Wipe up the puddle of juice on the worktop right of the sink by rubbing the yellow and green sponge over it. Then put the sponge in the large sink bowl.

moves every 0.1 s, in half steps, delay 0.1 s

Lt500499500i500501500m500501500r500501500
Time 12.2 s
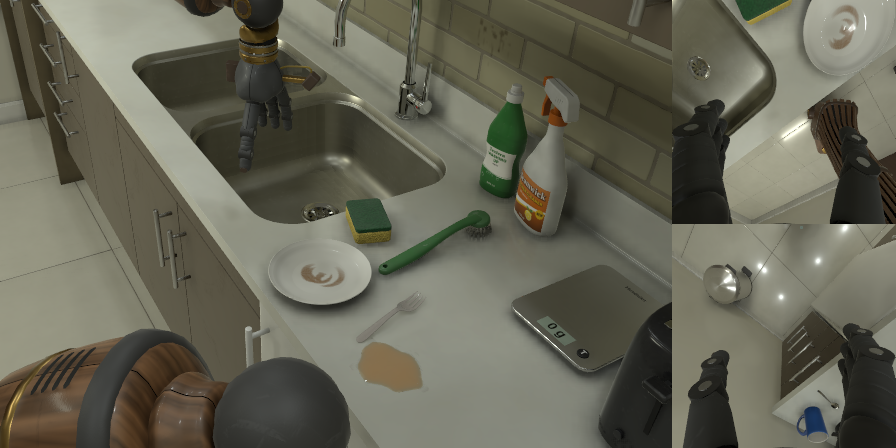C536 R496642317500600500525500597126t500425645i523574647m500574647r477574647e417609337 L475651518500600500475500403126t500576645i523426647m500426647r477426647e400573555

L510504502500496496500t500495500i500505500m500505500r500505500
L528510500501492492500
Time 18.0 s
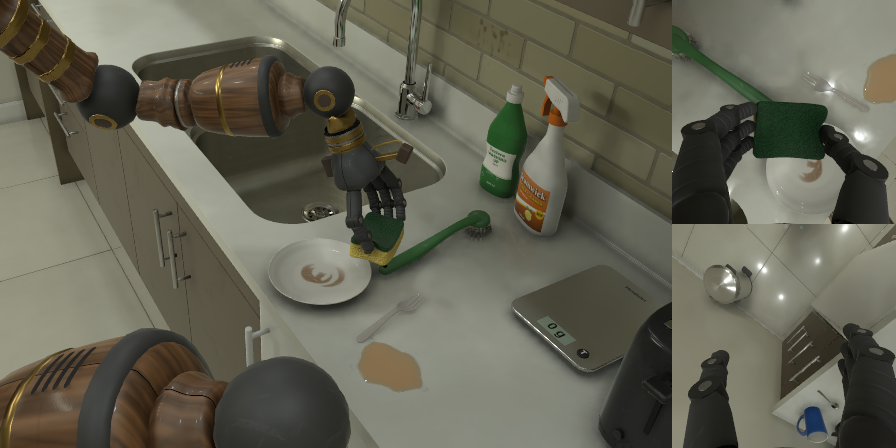C536 R496642317500600500525500597126t500425645i523574647m500574647r477574647e417609337 L524673484536591482454500411074t500551645i523461647m500459647r477458647e419630505

L506500415500536500500
L506498415498534499500
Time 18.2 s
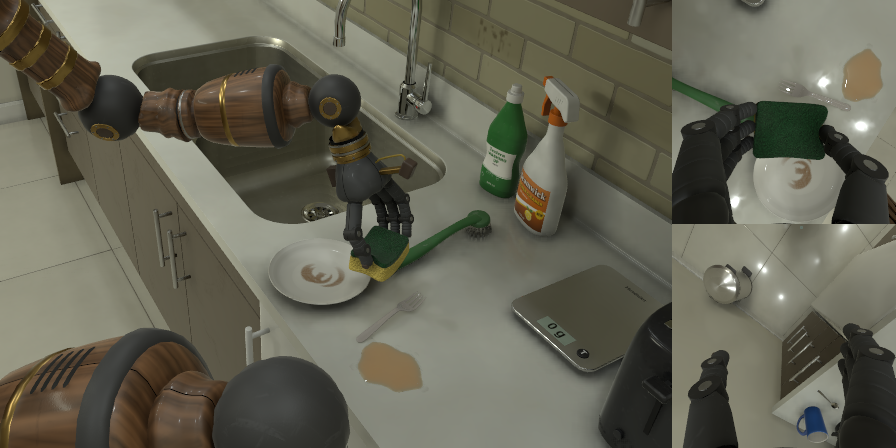C536 R496642317500600500525500597126t500425645i523574647m500574647r477574647e417609337 L525673475533591477442500418074t500551645i523461647m500459647r477458647e421631498

L506498415498534499500
L507498419500534500500
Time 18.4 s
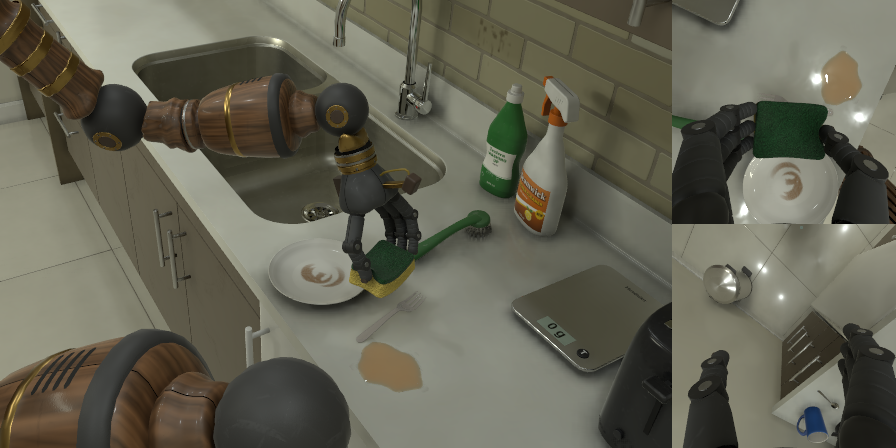C536 R496642317500600500525500597126t500425645i523574647m500574647r477574647e417609337 L526673465530591472432500426074t500551645i523461647m500459647r477458647e424631492

L505498425500532500500
L503500439500524500500
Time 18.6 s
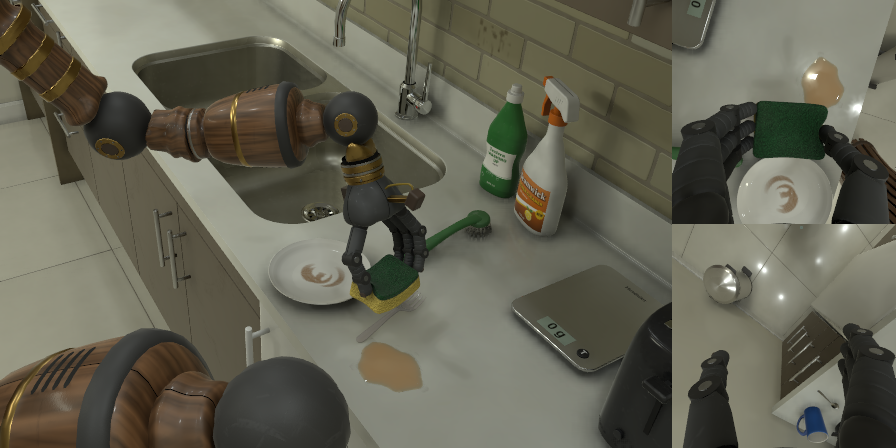C536 R496642317500600500525500597126t500425645i523574647m500574647r477574647e417609337 L527673457526591469424500435074t500551645i523461647m500459647r477458647e427631486

L502500460500516500500
L501498479500508500500
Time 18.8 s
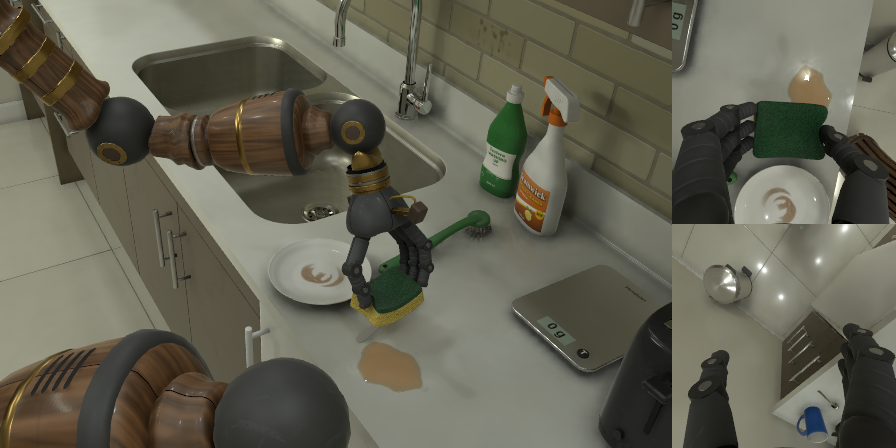C536 R496643317500600500525500597126t500425645i523574647m500574647r477574647e417609337 L527673452525591468420500440074t500551645i523461647m500459647r477458647e428631484

L500498494500504500500
hold
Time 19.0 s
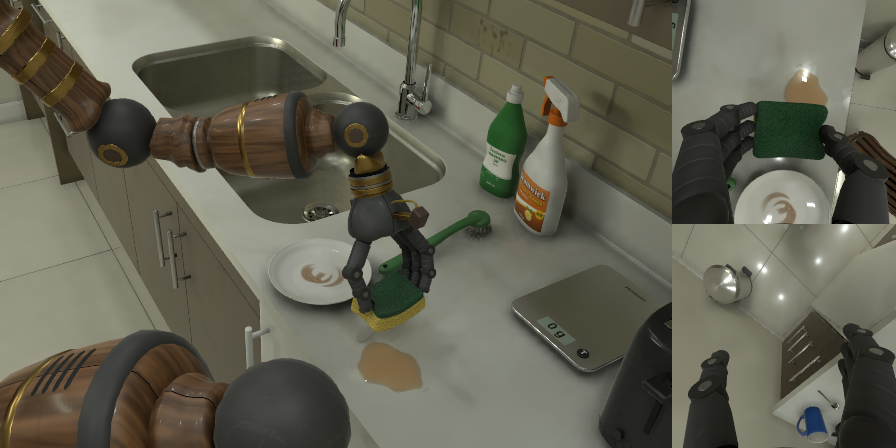C536 R496642317500600500525500597126t500425645i523574647m500574647r477574647e417609337 L527673451524591467419500442074t500551645i523461647m500459647r477458647e429630482

hold
L493514485
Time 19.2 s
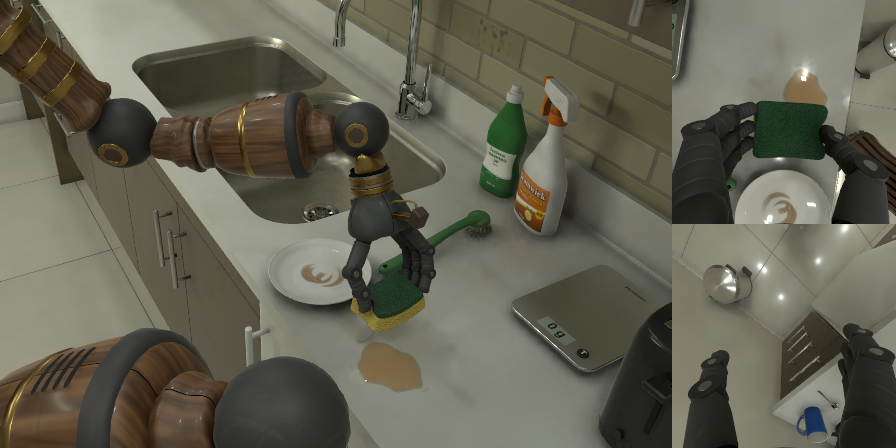C536 R496642317500600500525500597126t500425645i523574647m500574647r477574647e417609337 L527673451524591467418500442074t500551645i523461647m500459647r477458647e429630482

L487530465
L485544456
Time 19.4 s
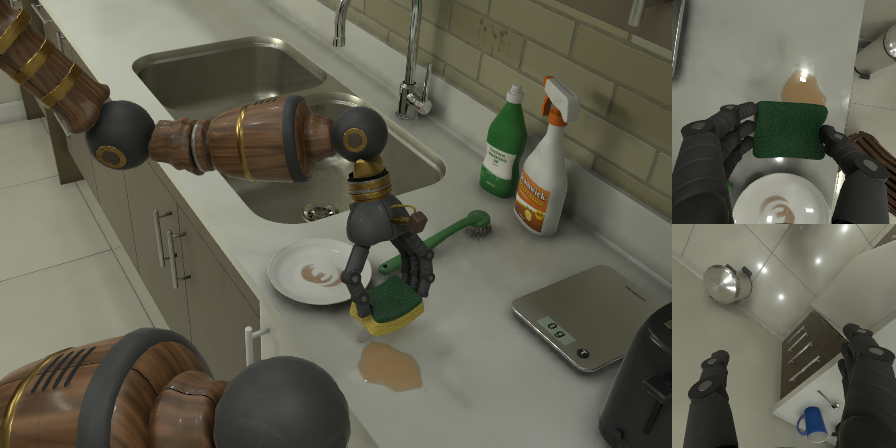C536 R496642317500600500525500597126t500425645i523574647m500574647r477574647e417609337 L526676447523591467418500442074t500551645i523461647m500459647r477458647e428631479

L485548456
L488548470
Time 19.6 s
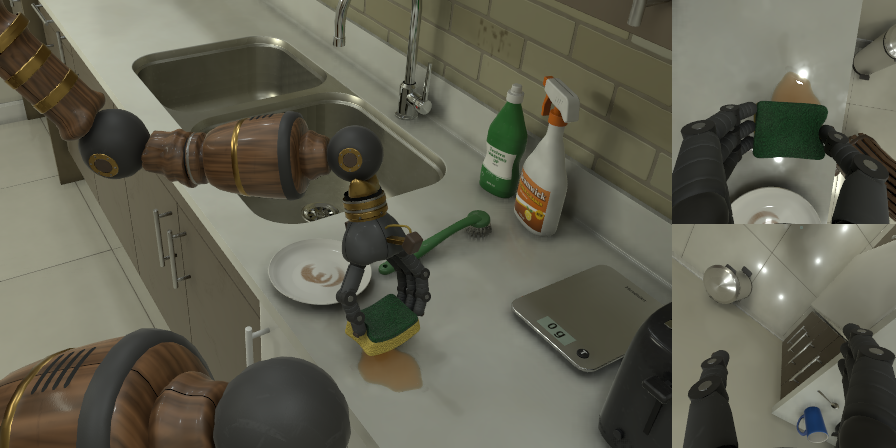C536 R496642317500600500525500597126t500425645i523574647m500574647r477574647e417609337 L525680444524591467419500442074t500551645i523461647m500459647r477458647e427632477

L494540487
L497530497
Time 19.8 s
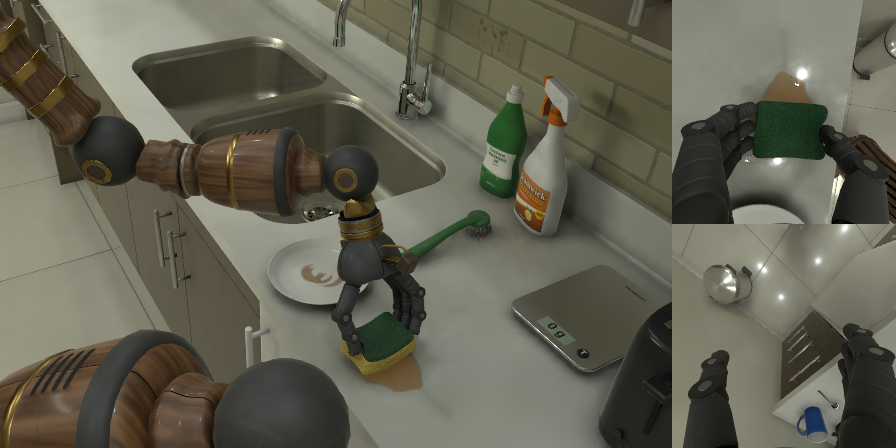C536 R496642317500600500525500597126t500425645i523574647m500574647r477574647e417609337 L524686441524591467418500442074t500551645i523461647m500459647r477458647e425634474

L493520495
L484510481
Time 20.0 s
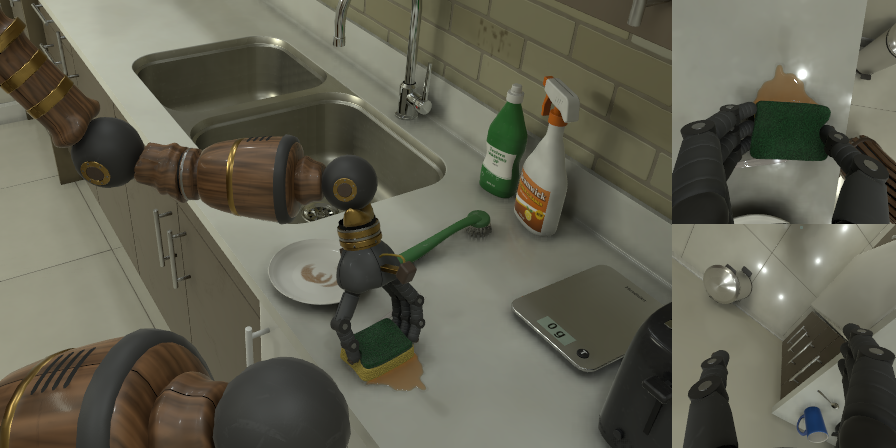C536 R496642317500600500525500597126t500425645i523574647m500574647r477574647e417609337 L523688440524591467419500442075t500551645i523461647m500459647r477458647e425634473

L481504465i500501500
L499502451i500501500
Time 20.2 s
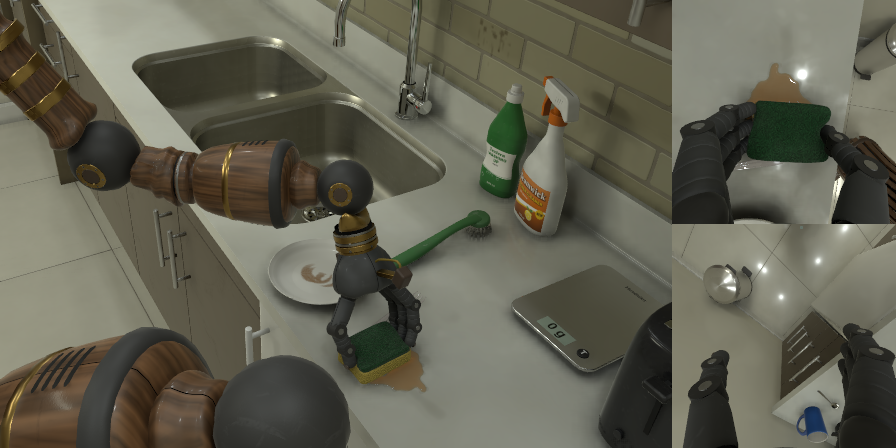C536 R496642317500600500525500597126t500425645i523574647m500574647r477574647e417609337 L522689438524591467419500442075t500551645i523460647m500458647r477458647e424635473

L523502445
L542502450
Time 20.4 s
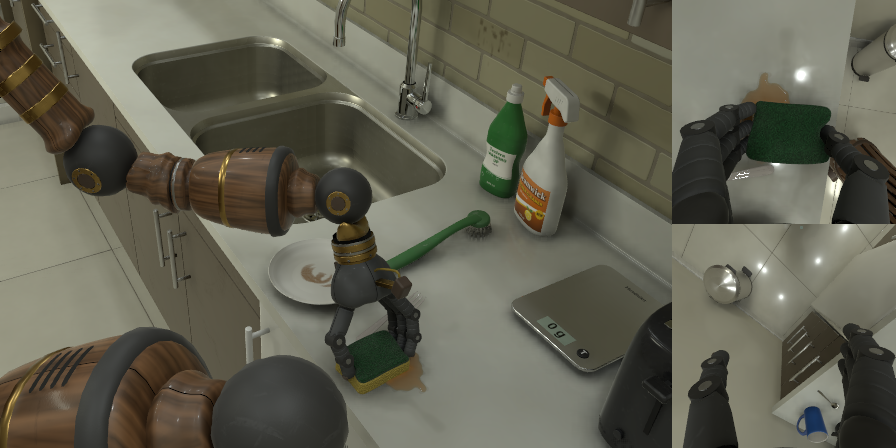C536 R496642317500600500525500597126t500425645i523574647m500574647r477574647e417609337 L523689433524591467419500442075t500551645i523460647m500458647r477458647e424635469

L552502464
L553500496
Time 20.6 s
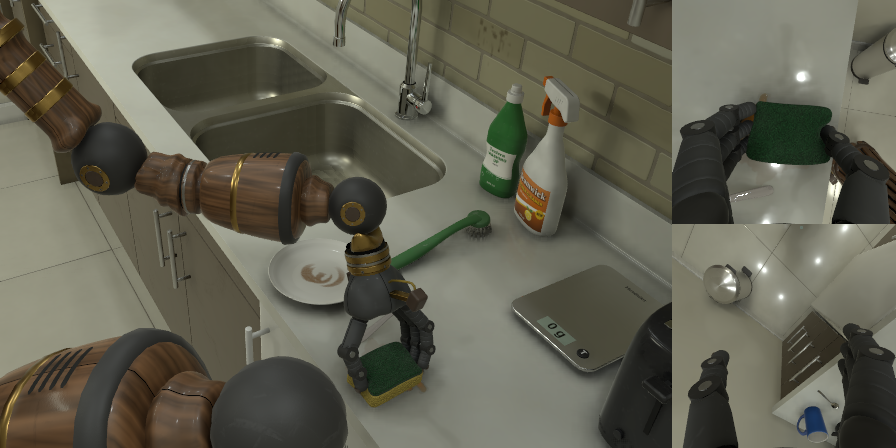C536 R496642317500600500525500597126t500425645i523574647m500574647r477574647e417609337 L528689428523591467418500442076t500552645i523460647m500458647r477458647e429631465

L543500529
L516500553
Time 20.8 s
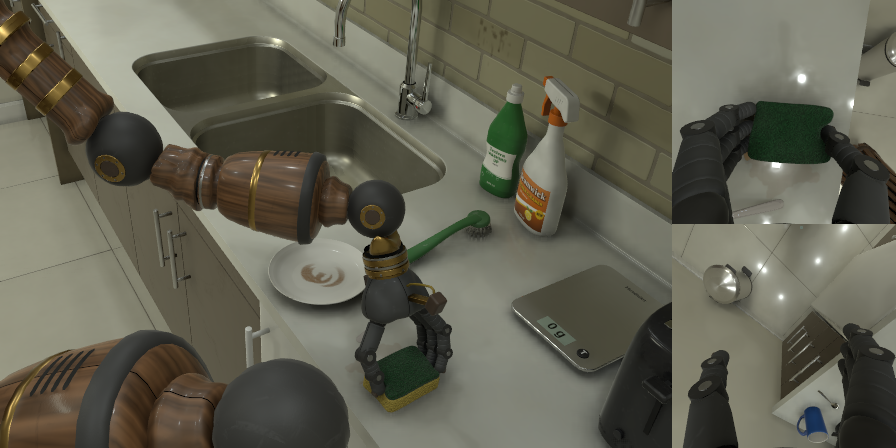C536 R496643316500600500525500597126t500425645i523574647m500574647r477574647e417609337 L534689429523591467418500442076t500552645i523460647m500459647r477458647e437624464

L490502560
L472502562
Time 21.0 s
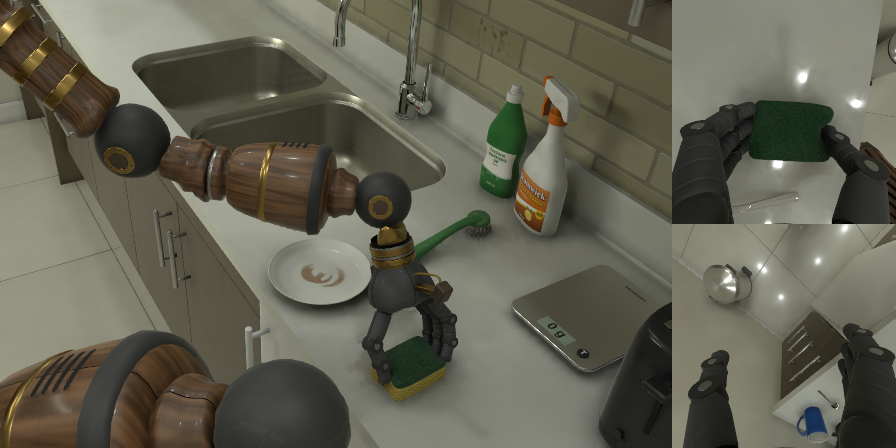C536 R497643317500600500525500597126t500425645i523574647m500574647r477574647e417609337 L534689436524591467419500442076t500552645i523460647m500459647r477458647e436625468

L461502554
L449502522
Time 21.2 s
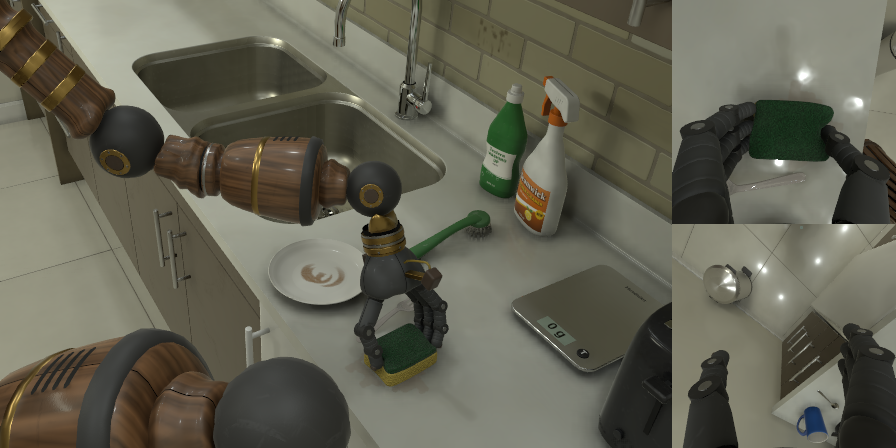C536 R496642317500600500525500597126t500425645i523574647m500574647r477574647e417609337 L531689440524591467419500442076t500552645i523460647m500459647r477458647e434627470

L445502488
L457502460
